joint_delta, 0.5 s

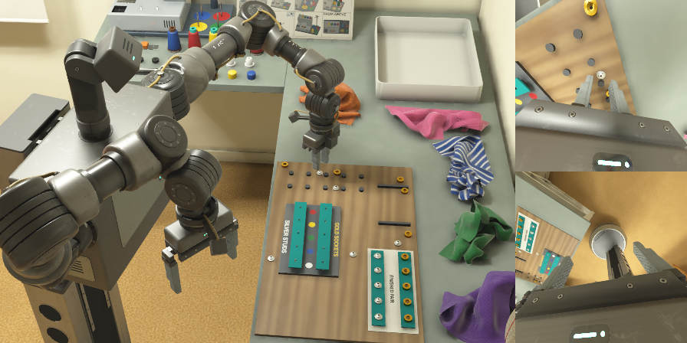R joints 153 31 -112 123 -72 52 -150, 372 -212 456, 0 0 -100, -50 -86 0, 110. L joints 94 82 -116 103 -68 -4 88, 359 577 53, 0 0 -100, 36 93 0, 30. Torso joints 749. Base. Camera 790 -994 1452, -28 70 -66, 94 35 -3

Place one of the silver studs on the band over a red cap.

R500501500501500500500500 L456485486481557491492500 B500500500
